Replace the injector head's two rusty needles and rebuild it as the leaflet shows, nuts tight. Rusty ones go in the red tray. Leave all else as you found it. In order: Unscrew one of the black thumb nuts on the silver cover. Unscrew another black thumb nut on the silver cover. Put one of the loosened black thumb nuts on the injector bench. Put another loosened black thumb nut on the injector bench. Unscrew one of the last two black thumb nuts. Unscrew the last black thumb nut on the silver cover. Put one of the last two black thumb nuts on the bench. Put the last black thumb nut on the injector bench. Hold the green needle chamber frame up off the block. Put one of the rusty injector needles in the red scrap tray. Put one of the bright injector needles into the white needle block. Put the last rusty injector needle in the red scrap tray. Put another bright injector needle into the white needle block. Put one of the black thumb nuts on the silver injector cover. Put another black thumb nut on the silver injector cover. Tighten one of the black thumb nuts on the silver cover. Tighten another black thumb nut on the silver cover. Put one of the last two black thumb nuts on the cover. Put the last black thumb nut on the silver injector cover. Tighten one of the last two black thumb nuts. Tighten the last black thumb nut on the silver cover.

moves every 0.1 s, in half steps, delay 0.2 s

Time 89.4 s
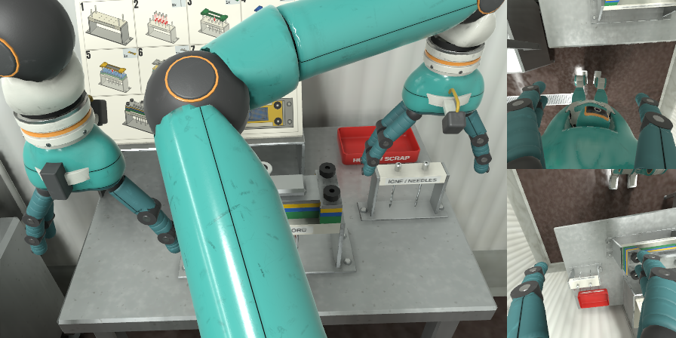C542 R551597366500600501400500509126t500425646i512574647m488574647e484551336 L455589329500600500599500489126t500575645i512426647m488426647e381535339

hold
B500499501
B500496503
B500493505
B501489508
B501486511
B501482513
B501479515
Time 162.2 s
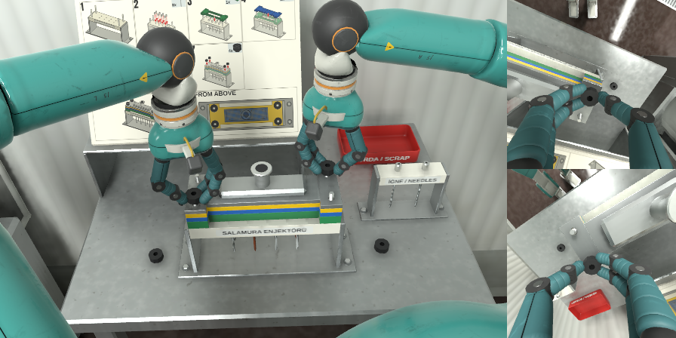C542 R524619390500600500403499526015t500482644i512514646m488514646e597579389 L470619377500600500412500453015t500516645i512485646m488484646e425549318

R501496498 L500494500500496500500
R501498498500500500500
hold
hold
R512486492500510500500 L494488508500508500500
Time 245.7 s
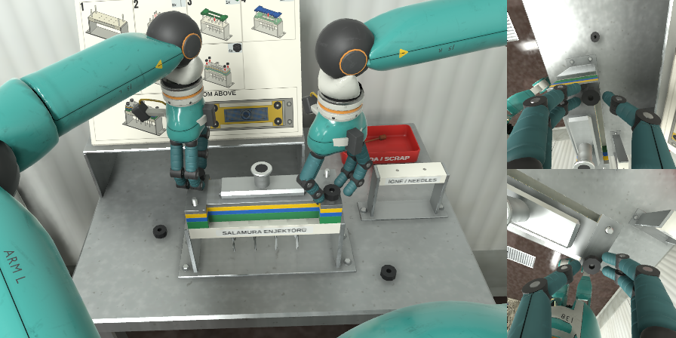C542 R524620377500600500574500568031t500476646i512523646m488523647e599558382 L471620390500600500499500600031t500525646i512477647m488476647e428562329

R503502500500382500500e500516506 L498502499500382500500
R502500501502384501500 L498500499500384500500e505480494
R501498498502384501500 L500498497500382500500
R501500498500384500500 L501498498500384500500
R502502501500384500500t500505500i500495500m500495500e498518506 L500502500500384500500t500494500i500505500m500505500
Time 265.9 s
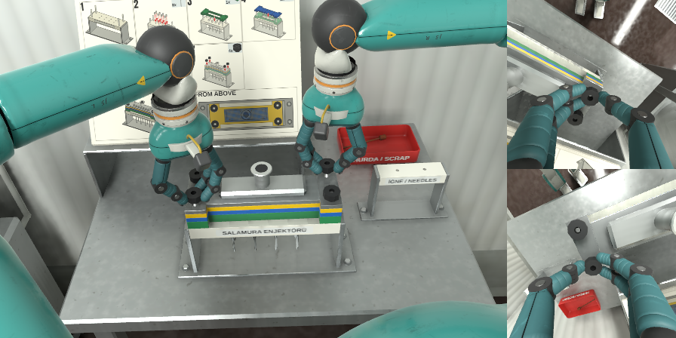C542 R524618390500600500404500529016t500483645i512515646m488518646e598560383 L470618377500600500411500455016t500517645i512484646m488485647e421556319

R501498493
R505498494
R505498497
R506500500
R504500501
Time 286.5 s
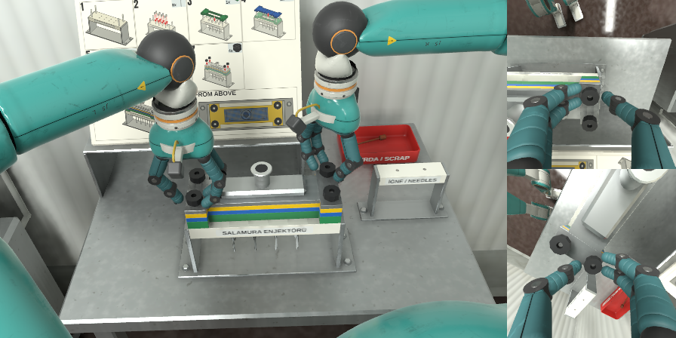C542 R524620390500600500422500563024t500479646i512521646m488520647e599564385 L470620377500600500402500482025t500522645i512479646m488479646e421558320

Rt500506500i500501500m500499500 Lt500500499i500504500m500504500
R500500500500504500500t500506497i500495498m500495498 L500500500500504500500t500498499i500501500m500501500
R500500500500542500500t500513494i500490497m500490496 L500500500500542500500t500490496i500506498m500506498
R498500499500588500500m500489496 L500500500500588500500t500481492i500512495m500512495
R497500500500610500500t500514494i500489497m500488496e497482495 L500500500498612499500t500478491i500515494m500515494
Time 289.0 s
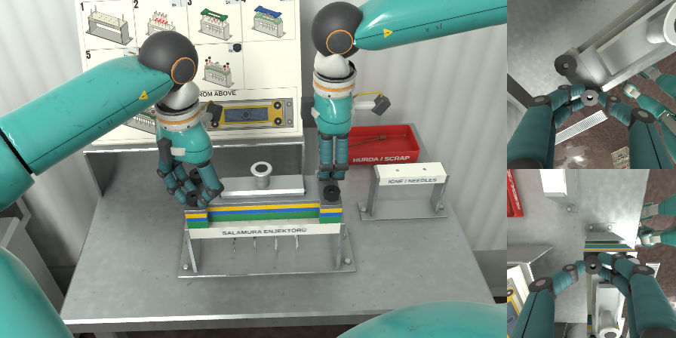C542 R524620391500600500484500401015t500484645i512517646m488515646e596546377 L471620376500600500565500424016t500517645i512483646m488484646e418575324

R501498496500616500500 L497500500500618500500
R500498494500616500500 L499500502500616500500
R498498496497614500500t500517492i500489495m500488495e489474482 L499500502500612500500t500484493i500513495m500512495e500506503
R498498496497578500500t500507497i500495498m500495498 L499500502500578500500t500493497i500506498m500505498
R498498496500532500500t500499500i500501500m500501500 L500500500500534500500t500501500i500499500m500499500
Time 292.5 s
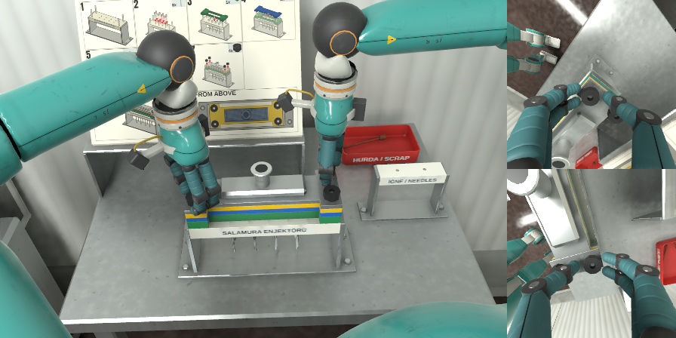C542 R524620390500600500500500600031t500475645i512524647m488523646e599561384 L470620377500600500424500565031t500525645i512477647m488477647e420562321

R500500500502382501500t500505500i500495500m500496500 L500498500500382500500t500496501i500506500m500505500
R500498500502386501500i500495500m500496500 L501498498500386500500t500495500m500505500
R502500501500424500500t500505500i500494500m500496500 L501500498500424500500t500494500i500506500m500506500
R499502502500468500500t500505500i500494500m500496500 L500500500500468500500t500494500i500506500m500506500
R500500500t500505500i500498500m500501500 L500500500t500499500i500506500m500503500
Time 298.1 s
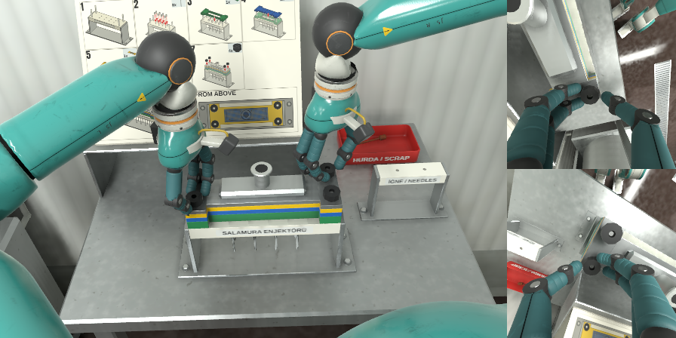C542 R524619390500600500415500448031t500475645i512521646m488525646e595541374 L470619377500600500467500406032t500525645i512475647m488477646e418576325

R528454458500438500500t500499500i500499501 L474454481500440500500m500501500e485458471
R537456445500418500500e553508493 L465454473500418500500e479446456
R542458438500408500500i500498500e558514494 L459456468500404500500e476454454
R543462440500406500500e552510489 L458460469500402500500e476468454
R541466440500408500500e544506485 L459464471500408500500e480476459
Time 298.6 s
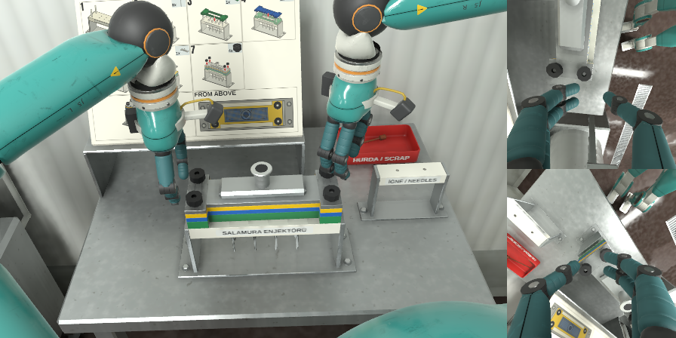C542 R532606379500600501459501409034t500474645i512525647m488525647e606541371 L463607371500600500526500403034t500526645i512475646m488474646e414566317

R534468448498420499500e535512493 L465468476500422500500e484480466
R527474460498438499500e526516501 L474474481500438500500e489484472
R519486474498458499500 L483484489498458499500e495490485
R510492485500476500500 L490490494500474500500
R504496493500488500500 L494498498500488500500
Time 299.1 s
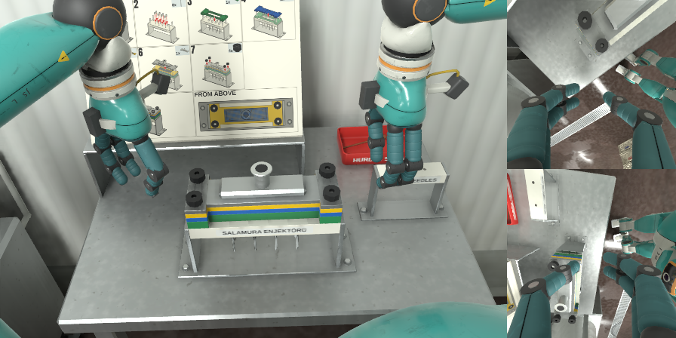C542 R540599366500600500524500403034t500474645i512525647m488525647e615544369 L455599365500600500580500440034t500526645i512475646m488475646e410561308

hold
L500500500
hold
R500500500
hold
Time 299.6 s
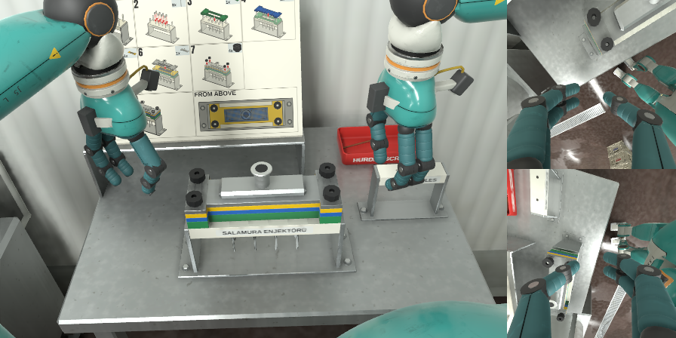C542 R541599365500600500529501404034t500474645i512525647m488525647e616544369 L454599365500600500583500444034t500526645i512475646m488475646e410561307

hold
hold
hold
hold
hold
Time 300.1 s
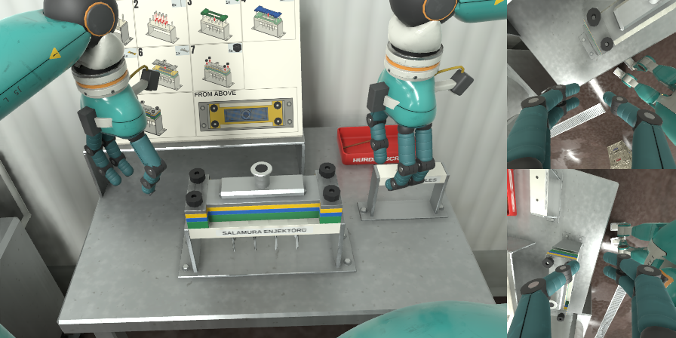C542 R541599365500600500529500404034t500474645i512525647m488525647e616544369 L454599365500600500583500444034t500526645i512475646m488475646e410561307

done
